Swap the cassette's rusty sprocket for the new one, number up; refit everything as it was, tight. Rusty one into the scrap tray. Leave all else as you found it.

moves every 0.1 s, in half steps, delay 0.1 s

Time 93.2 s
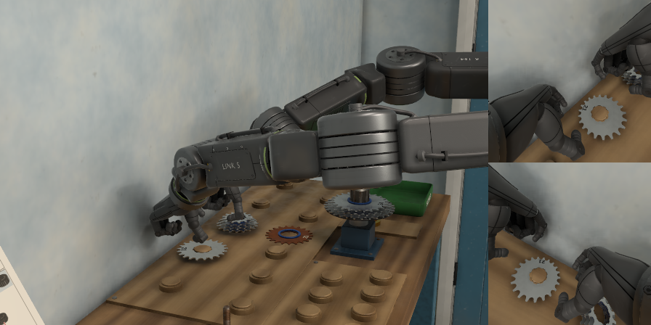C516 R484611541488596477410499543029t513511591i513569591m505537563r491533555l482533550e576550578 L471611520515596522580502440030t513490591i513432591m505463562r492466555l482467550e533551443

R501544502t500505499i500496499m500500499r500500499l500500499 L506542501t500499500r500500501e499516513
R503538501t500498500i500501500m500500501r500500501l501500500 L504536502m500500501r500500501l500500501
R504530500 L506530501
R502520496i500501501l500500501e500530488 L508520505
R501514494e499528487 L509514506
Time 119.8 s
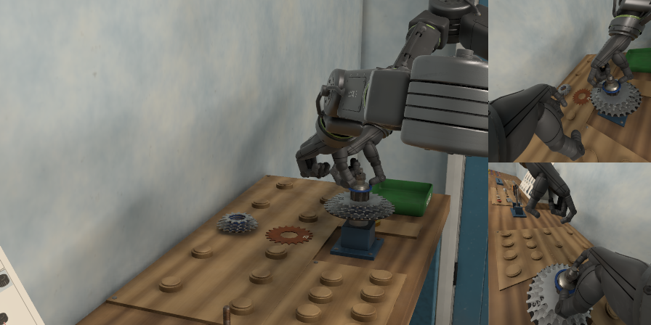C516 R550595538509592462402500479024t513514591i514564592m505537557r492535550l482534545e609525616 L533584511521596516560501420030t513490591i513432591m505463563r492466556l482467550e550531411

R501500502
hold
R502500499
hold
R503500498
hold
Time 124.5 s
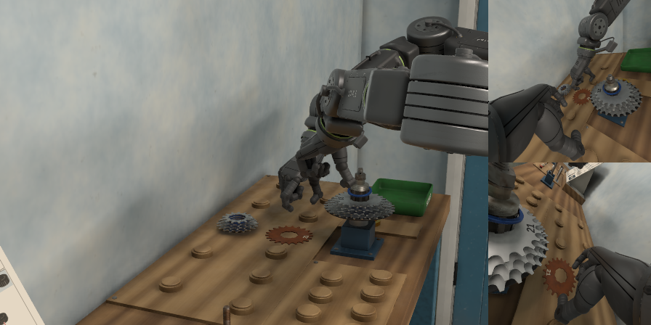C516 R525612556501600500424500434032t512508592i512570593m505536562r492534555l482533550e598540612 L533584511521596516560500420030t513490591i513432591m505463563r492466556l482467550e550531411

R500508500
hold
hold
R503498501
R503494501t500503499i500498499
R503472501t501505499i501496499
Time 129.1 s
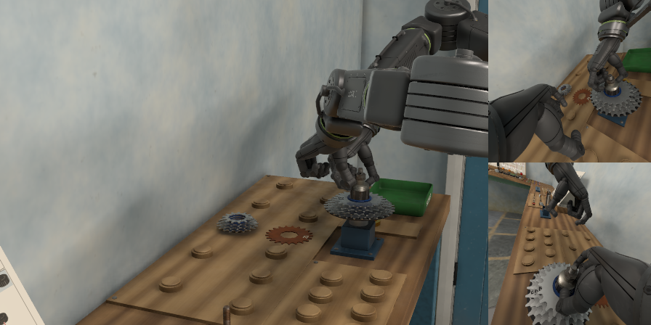C516 R549596538522592468417501444021t513516591i514562591m505537562r492534555l483533550e607533617 L533584511521596516560501420030t513490591i513432591m505463563r492466556l482467550e550531411

R502500499500456500500
R502498499500458500500
R502498499500458500500
R501498497498458501500
R501500497498458501500e470522479
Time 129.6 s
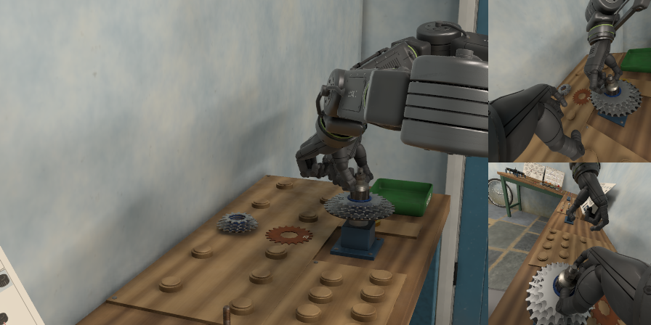C516 R550596538531592476437501422021t513516591i514562591m505537562r492534555l483533550e604542617 L533584511521596516560501420030t513490591i513432591m505463563r492466556l482467550e550531411

R502500499500464500500
R502500499500470500500
hold
R503498501500492500500
R503498501
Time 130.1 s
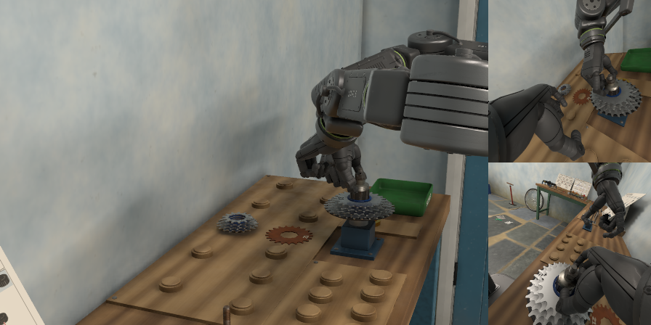C516 R550596538536592484459500409021t513516591i514562591m505537562r492534555l483533550e599545613 L533584511521596516560500420030t513490591i513432591m505463563r492466556l482467550e550531411

hold
hold
R503496501
R503490501
R503480501
R503470501500504500500
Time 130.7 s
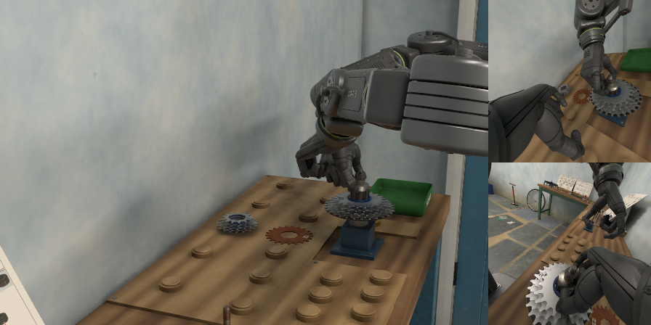C516 R550595538536592485460500408021t513516591i514562591m505537562r492534555l483533550e599545613 L533584511521596516560500420030t513490591i513432591m505463563r492466556l482467550e550531411

R503460501500510500500
R503452501500516500500
R503450501500522500500
R503450501500524500500
R504458502500522500500e521468510
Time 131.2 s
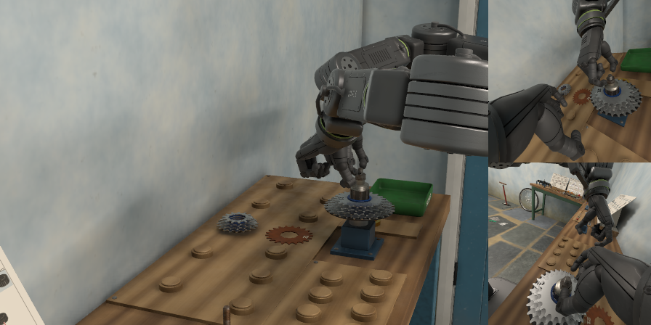C516 R550586538534592481451501413021t513516591i514562591m505537562r492534555l483533550e602539615 L533584511521596516560500420030t513490591i513432591m505463563r492466556l482467550e550531411

R503470501500516500500e512474504
R503482501
hold
hold
hold
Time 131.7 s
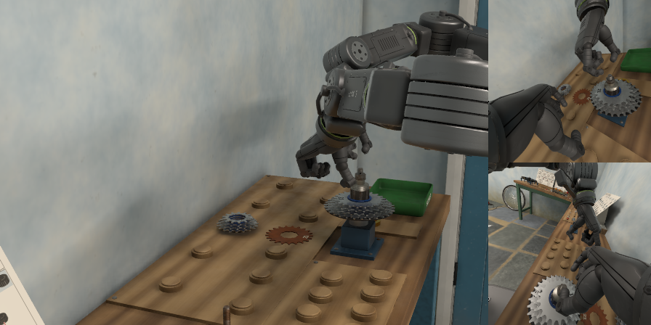C516 R550581538532592478443501418021t513516591i514562591m505537562r492534555l483533550e604536615 L533584511521596516560501420030t513490591i513432591m505463563r492466556l482467550e550531411

R492498505t500497499i499503500
R474498512t498494500i499506500
R452500521501502502500t499494500
R434506527502504503500
R433518533506508510500t501499500e477506482
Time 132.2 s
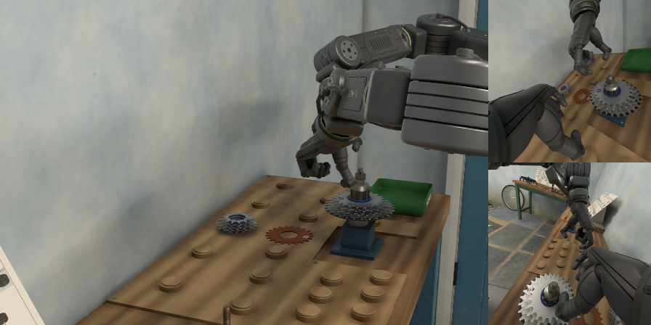C516 R544581540532592478443501418029t512511591i513568591m505537562r492534555l483533550e602537614 L533584511521596516560501420030t513490591i513432591m505463563r492466556l482467550e550531411

R442532535511510514500
R457548537517516520500
R470560535521518525500
R479568535524520527500
R481570533524522527500
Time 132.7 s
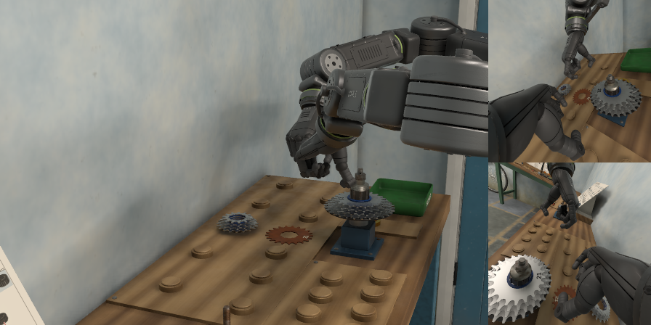C516 R531592549516598487433502426030t513510591i513568591m505537562r492534555l483533550e600538613 L533584511521596516560501420030t513490591i513432591m505463563r492466556l482467550e550531411

R482572531522520527500e502488499
R481572526519516523500
R482570521513512517500
R485568514
R489556509503504505500
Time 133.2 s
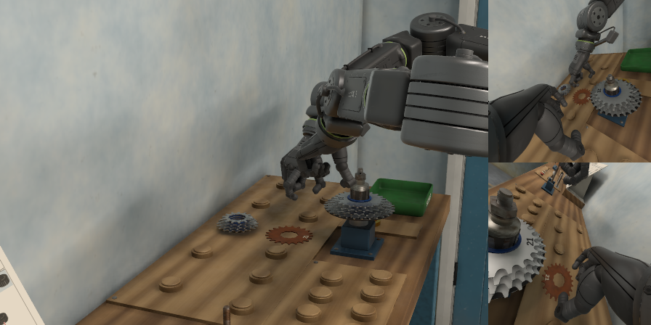C516 R526607555501600499425500434030t513510591i513568591m505537562r492534555l483533550e600537613 L533584511521596516560501420030t513490591i513432591m505463563r492466556l482467550e550531411

R493540504
hold
R501506502
R503500501
hold
hold
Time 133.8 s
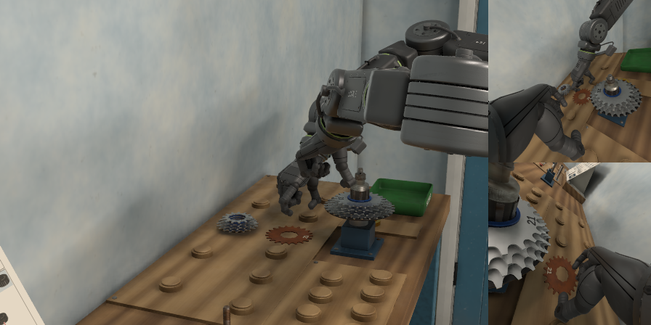C516 R525613556500600500424500435030t513510591i513568591m505537562r492534555l483533550e598541612 L533584511521596516560501420030t513490591i513432591m505463563r492466556l482467550e550531411

R503506501500504500500t500503500
R504516500499508503500i500497500m500500499r500500499l500500499
R505528497496514505500t500501500i500498500m500500501r499500500l499500500e493494493
R507536496494516506500t500501500m500500501r499500500e493496493
R507534496496514505500t500504499i500496499m500500499r500500499l500500499
R508528497t500501500i500499500m500500499r501500500l501500500
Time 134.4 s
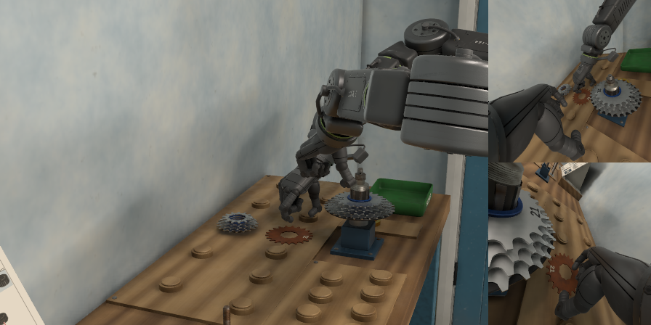C516 R525619555497600498419497441026t513513591i513566591m505537563r491534555l482533550e597541610 L533584511521596516560500420030t513490591i513432591m505463563r492466556l482467550e550531411

R504522500t500503500i500497500m500500499r501500499l501500499
R503518501t500499500i500499500m500500501r500500501l500500501
R503514501t500502500i500497500m500500499r500500499l500500499
R503510501t501499500i500501500m500500501r500500501l500500501
hold
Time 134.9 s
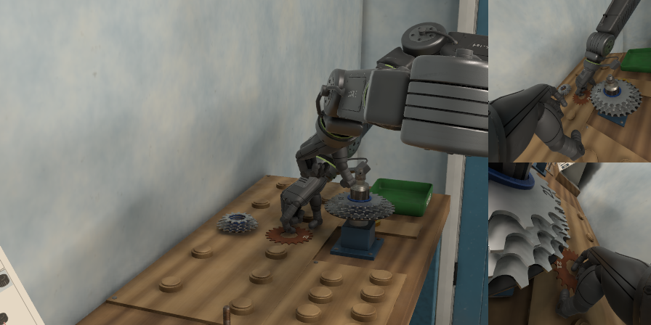C516 R525623555497600497418496443022t513515590i514563591m505537562r492534555l482533550e596543610 L533584511521596516560500420030t513490591i513432591m505463563r492466556l482467550e550531411

hold
Rt501498501
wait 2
Rt501504501i500495501
hold
Ri501495500
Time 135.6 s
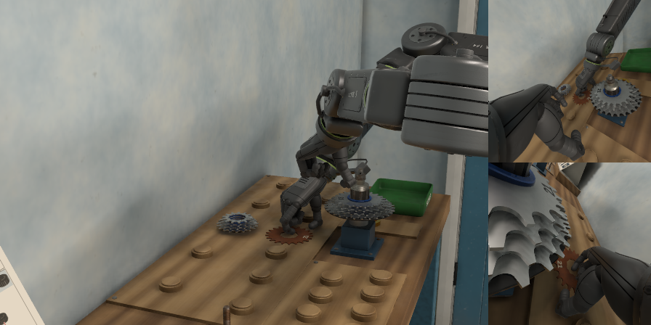C516 R525623555497600498418496443022t513515590i513563591m505537563r492534556l482533550e596543610 L533584511521596516560501420030t513490591i513432591m505463563r492466556l482467550e550531411

R502504499i501495500
Ri501495500
Rt501503500i501495500
Rt501504500i500495500
Ri500497500
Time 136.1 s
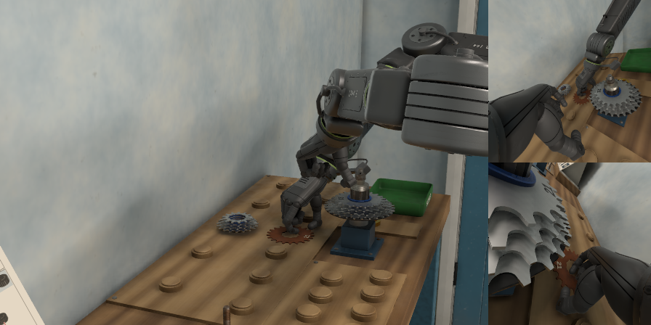C516 R525623555497600498418496443015t514518590i515555592m505537563r492534556l482533550e596543610 L533584511521596516560501420030t513490591i513432591m505463563r492466556l482467550e550531411

Ri500497499m500500499r500500499l500500499
Rt501505498i501493496m500500497r500500498l500500498
Rt501508497i502490495r500500497l501500498
Rm500500497l501500498
Rt500507498m500500497r500500498l501500498
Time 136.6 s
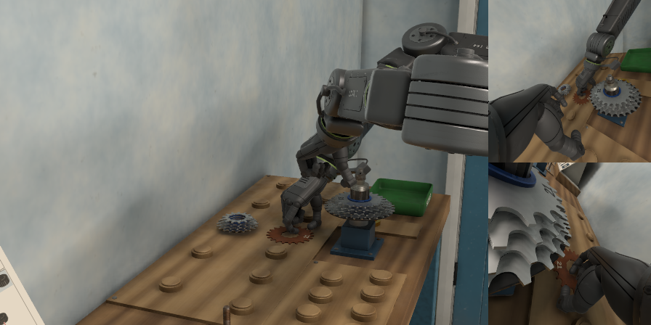C516 R525623555497600497418496443014t514520590i515556592m505537560r492534553l482533548e596543610 L533584511521596516560501420030t513490591i513432591m505463563r492466556l482467550e550531411

Rr500500498l500500498
Rm500500497r500500498l500500498
hold
Rm500500498r500500498l500500498
Rm500500498r500500498
R502504499
R502500499
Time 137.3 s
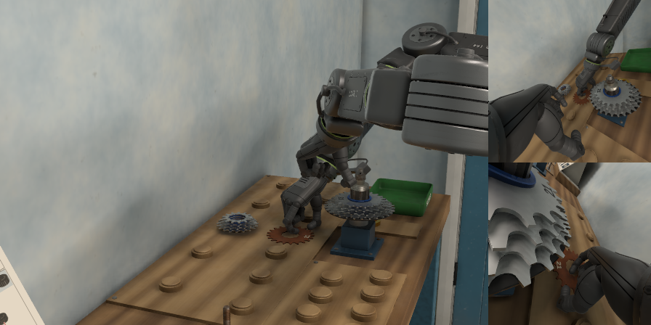C516 R525623555497600498418496443014t514520591i515556592m505537554r492534549l482533545e596543610 L533584511521596516560501420030t513490591i513432591m505463563r492466556l482467550e550531411

R502494499m500501499r499501499l500501499
R502484499
R502470499
R504454500t501504498i501493497m500500499r500501499l500501499
R507446503t500502498i500495498
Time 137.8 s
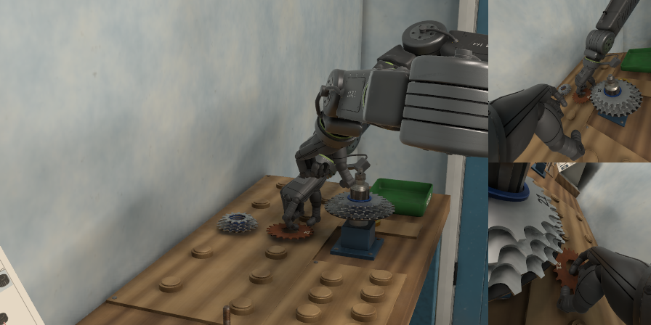C516 R525619555497600497418496443014t514520592i515556592m505538553r491535548l482534543e597540611 L533584511521596516560500420030t513490591i513432591m505463563r492466556l482467550e550531411

R508440509t500503497i500494497m500500501r500501500l500501500e518466510
R515444524t500504497i500493497m500500501r500501500e527466516
R523452544t500505497i501492496
R534462564i502491496m500500499r500501499
R540468581t500506497i502490495l500500499
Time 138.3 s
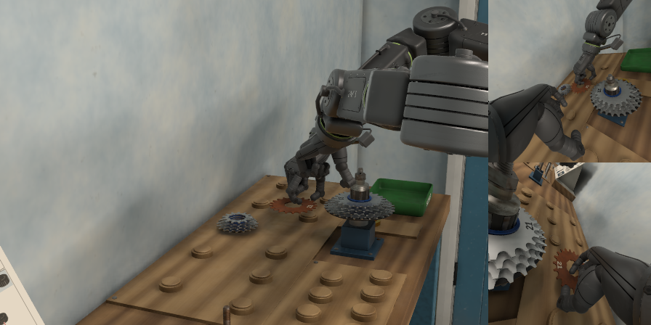C516 R528608560496600498418496443014t514520591i514556592m505538553r492536548l482535543e602534614 L533584511521596516560501420030t513490591i513432591m505463563r492466556l482467550e550531411

R547474589i502489495
R554478592
R563482583500498500500e586512542
R575488573502494499500i502490495
R588494560502490499500
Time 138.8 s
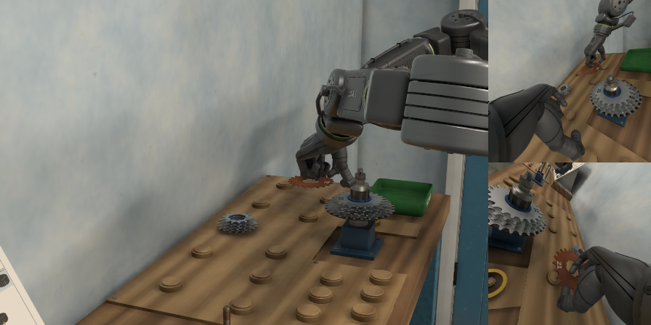C516 R541603581496600497419495442014t514520591i515556592m505538553r492536547l481535542e624536627 L533584511521596516560500420030t513490591i513432591m505463563r492466556l482467550e550531411

R599498551502488496500
R604500548502486496500
R606500547502486496500
R607500546502486496500
R606500544502486496500
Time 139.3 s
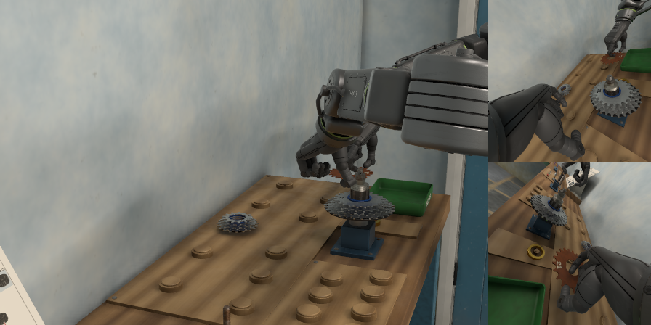C516 R561603591497600499424497435014t514521591i515556593m505538553r492536547l481535542e644541631 L533584511521596516560500420030t513490591i513432591m505463563r492466556l482467550e550531411

R603500543502486496500
R598500542501486494500
R584500535501488494500
R564500526501490497500
R538500516501494497500
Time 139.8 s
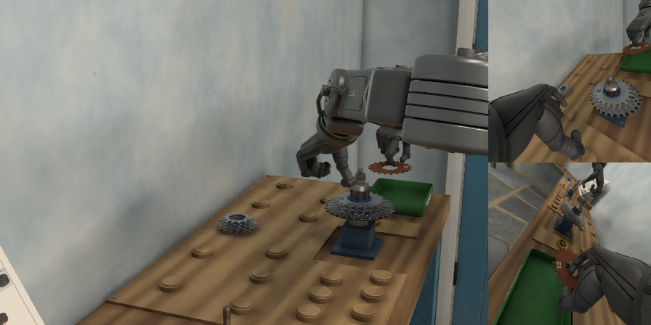C516 R582603600499600500431499428014t514521591i515556593m505538553r492536547l481535542e668549630 L533584511521596516560500420030t513490591i513432591m505463563r492466556l482467550e550531411

R520500509
hold
hold
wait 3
R501500497
hold
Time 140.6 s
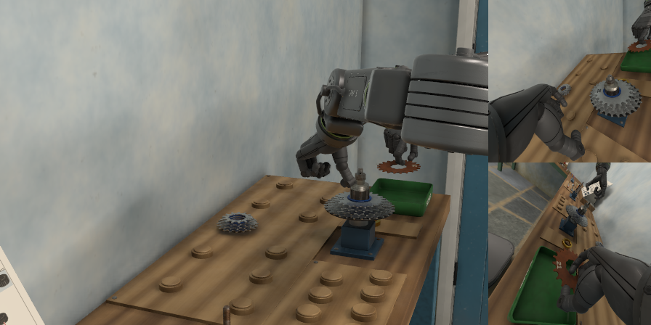C516 R585603602500600500432500427014t514521591i515556593m505538553r492536547l481535542e672550628 L533584511521596516560500420030t513490591i513432591m505463563r492466556l482467550e550531411

hold
R502498496
hold
hold
hold
R502510499
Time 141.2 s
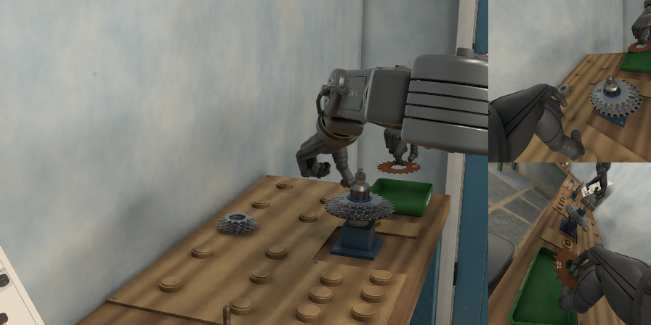C516 R585603601500600500432500427014t514521591i515556593m505538553r492536547l481535542e672550628 L533584511521596516560500420030t513490591i513432591m505463563r492466556l482467550e550531411

R502522499
R502542499
R503554501
R504562500
R503562498
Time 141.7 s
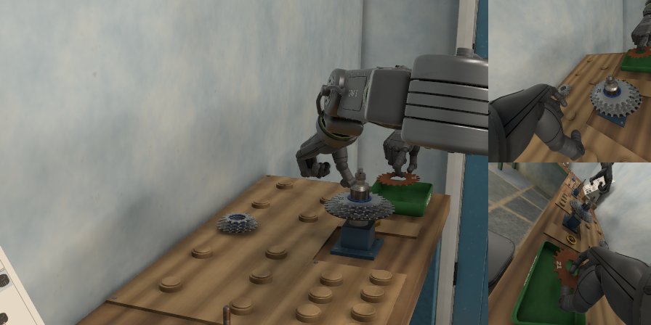C516 R585611602500600500432500427014t514521591i515556593m505538553r492536547l481535542e671551629 L533584511521596516560500420030t513490591i513432591m505463563r492466556l482467550e550531411

R502554499
R502546499
R502534499
R501526497
R502516499
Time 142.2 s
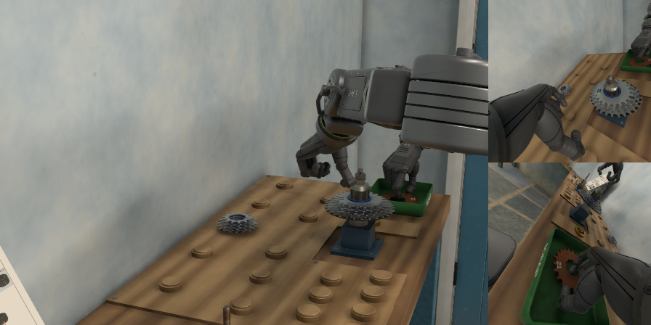C516 R586622602500600499432500427014t514521591i515556593m505538553r492536547l481535542e668551630 L533584511521596516560500420030t513490591i513432591m505463563r492466556l482467550e550531411

R502510499t500503498i500492496
Rt500501499i500495498
Rt500502498i500494498m500500501r500500501l501500501
Rt500503498i501493498
Rt500504498i501493497
R502502499t500505498i501492497
R502498499t500506497i501491496m500500499r500500499
Rl500500499
hold
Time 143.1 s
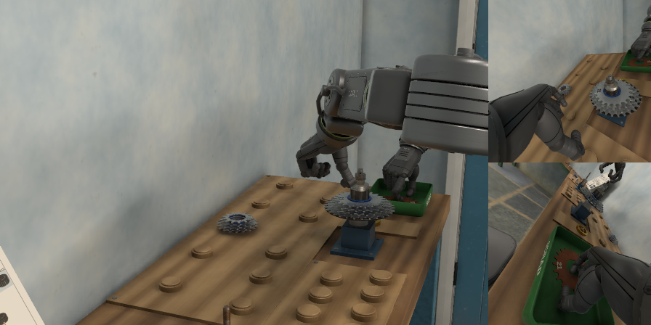C516 R586624602500600500432500427014t514520591i514556592m505538553r492536547l482535543e667551630 L533584511521596516560500420030t513490591i513432591m505463563r492466556l482467550e550531411

Ri502491497
R502500499t500505498i501492497 Lt500498500i500502500
Rt500502499i501497499 L498500501t500497500r500500499l500500499
Rt500499500i500501500 L493500504t500499500i500501500
L485500510t500499500i500501500
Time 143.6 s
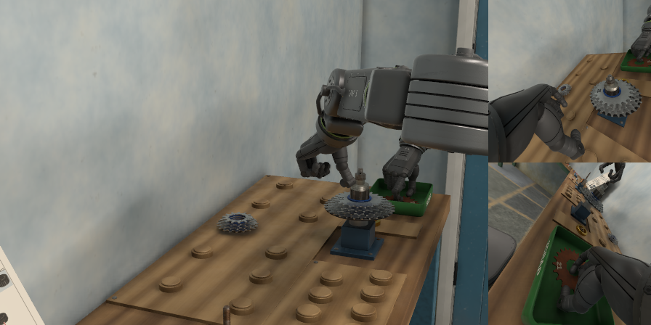C516 R586624602500600500432500427014t514520591i514556592m505538552r492536547l482535542e667551630 L533584511521596516560500420028t513489591i513433592m505463563r492466556l482467550e550531411

Rt499497500i499502500 L478500514
R502492499t499497500i499503500 L470502519
R502480499t499495500i499506500 L461504525l500500501
R502454499t500497500i499505500m500499502r500500501l500500501 L454504529
R501430497t501499500m500500505r500499503l500498504 L449504532
